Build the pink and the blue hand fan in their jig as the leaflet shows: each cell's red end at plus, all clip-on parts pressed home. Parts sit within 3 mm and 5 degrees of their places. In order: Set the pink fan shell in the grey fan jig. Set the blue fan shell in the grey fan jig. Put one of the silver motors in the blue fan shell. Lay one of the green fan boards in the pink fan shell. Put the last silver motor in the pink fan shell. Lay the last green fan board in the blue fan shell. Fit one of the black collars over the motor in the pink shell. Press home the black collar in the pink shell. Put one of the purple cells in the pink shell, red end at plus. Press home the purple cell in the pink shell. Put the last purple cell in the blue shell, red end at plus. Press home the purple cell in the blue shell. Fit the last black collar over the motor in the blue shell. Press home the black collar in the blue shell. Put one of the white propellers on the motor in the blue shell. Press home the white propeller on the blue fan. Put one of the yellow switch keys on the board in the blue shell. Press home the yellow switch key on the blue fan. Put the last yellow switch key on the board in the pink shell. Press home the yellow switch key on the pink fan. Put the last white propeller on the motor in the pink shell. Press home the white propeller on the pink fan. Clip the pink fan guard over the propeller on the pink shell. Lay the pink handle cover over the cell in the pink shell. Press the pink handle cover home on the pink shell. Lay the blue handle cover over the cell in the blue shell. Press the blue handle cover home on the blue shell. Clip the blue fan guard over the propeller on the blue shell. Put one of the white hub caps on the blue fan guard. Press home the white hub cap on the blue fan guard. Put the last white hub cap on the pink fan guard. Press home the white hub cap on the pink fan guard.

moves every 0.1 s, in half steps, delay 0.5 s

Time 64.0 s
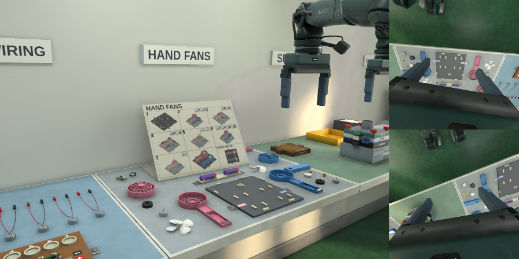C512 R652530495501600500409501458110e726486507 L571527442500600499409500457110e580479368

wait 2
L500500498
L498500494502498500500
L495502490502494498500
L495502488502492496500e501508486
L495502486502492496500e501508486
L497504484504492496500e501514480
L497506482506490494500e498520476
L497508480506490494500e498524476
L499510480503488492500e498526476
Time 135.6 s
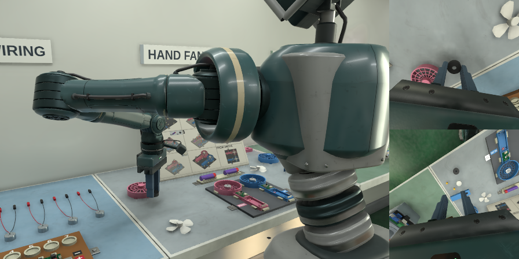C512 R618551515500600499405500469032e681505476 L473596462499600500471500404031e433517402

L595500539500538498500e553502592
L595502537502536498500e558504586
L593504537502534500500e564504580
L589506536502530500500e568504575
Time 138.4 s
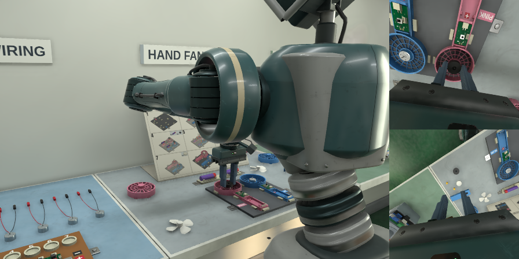C512 R618551515500600499405500469032e681505476 L530600486499600500416500445031e465521457

L498500500
L500494500
L500492500
L502492500
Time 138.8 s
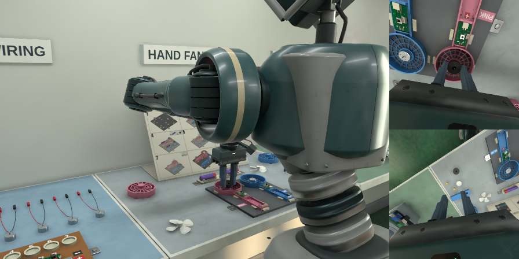C512 R618551515500600499405500469032e681505476 L530600486500600500416500445031e465521457

hold
hold
hold
hold
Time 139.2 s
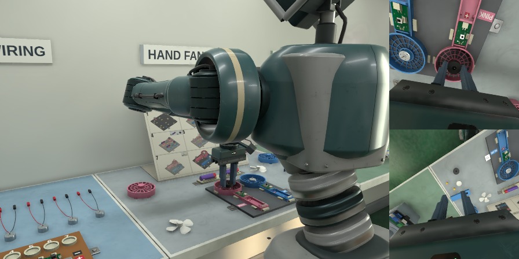C512 R618552515500600499405500469032e681506476 L530600486500600500416500445031e465521457

L500504500
L498510500
L498512500
L500510500
L500508500
hold
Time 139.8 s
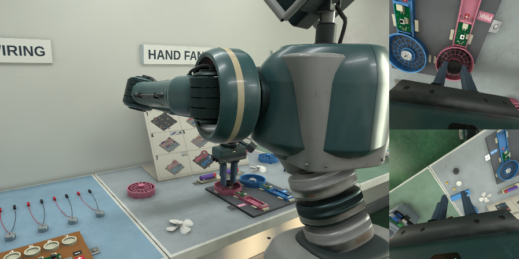C512 R618551515500600499405500469032e681505476 L530599486500600500416500445031e465521457

L500508500
hold
hold
hold
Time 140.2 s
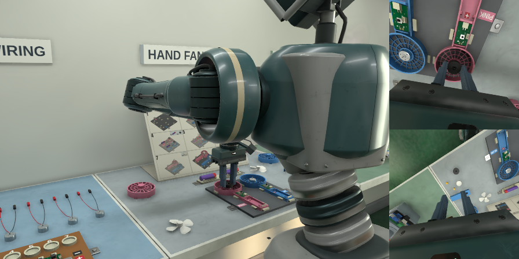C512 R618551515500600499405500469032e681505476 L530600486500600501417500445031e465522457

L502502498
L502498498
L502494500
L502490500
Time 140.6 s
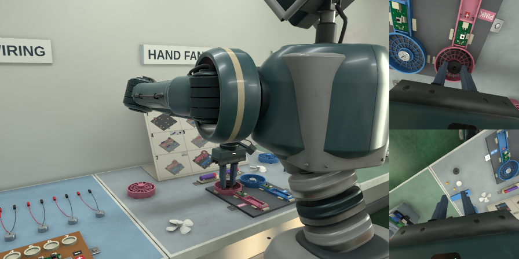C512 R618551515500600499405500469032e681505476 L530600487500600501417500445031e465522457

hold
hold
hold
hold
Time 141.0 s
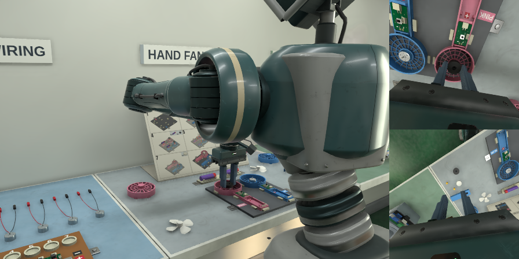C512 R618552515500600499405500469032e681506476 L530600486500600500416500445031e465522457

hold
L500504500
L498508500
L498510500
L498510500
L500508500
